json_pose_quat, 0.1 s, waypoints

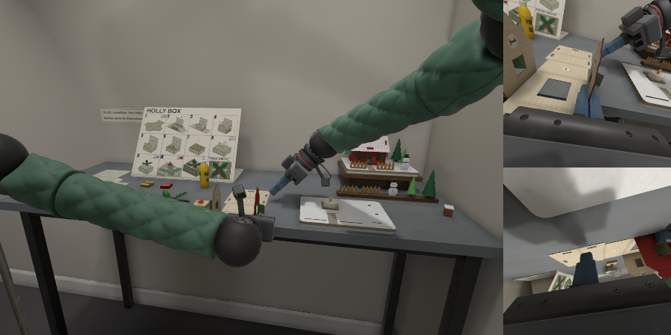R 739 -331 38, -2 68 -74, -100 -2 1, 0. L 589 -303 15, 97 1 -26, 1 -100 0, 1. Base. Camera -32 -415 334, 94 19 -28, 20 -98 0
{"right": {"position": [0.739, -0.331, 0.038], "rotation": [0.251, -0.663, 0.655, 0.262], "gripper": 0.000}, "left": {"position": [0.589, -0.303, 0.015], "rotation": [0.005, -0.793, -0.004, -0.610], "gripper": 0.001}, "base": [0.000, 0.000, 0.000]}

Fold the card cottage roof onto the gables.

{"right": {"position": [0.749, -0.342, 0.021], "rotation": [0.321, -0.634, 0.625, 0.323]}, "left": {"position": [0.606, -0.302, 0.016], "rotation": [0.003, -0.769, -0.005, -0.640], "gripper": 0.000}, "base": [0.000, 0.000, -0.001]}
